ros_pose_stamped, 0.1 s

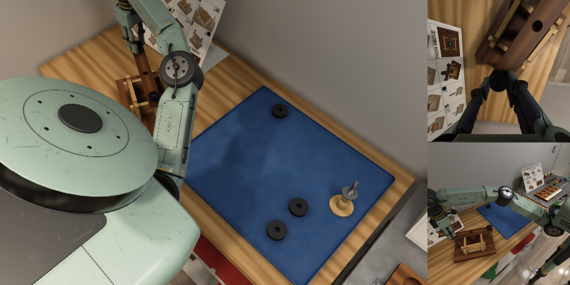R 591 525 199, 0 0 -100, -99 -11 0, 32. Base. Camera 54 -348 1046, 42 39 -82, 70 -71 2
pose: {position: {x: 0.5913, y: 0.5249, z: 0.1991}, orientation: {x: -0.746, y: 0.666, z: 0.000, w: 0.002}}
gripper: {position: 0.0315}
base: {forward: 0.0000, left: 0.0000, turn_left: 0.000}

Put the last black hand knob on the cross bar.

pose: {position: {x: 0.5912, y: 0.5235, z: 0.1981}, orientation: {x: -0.746, y: 0.666, z: 0.000, w: 0.002}}
gripper: {position: 0.0417}
base: {forward: -0.0002, left: 0.0000, turn_left: 0.000}
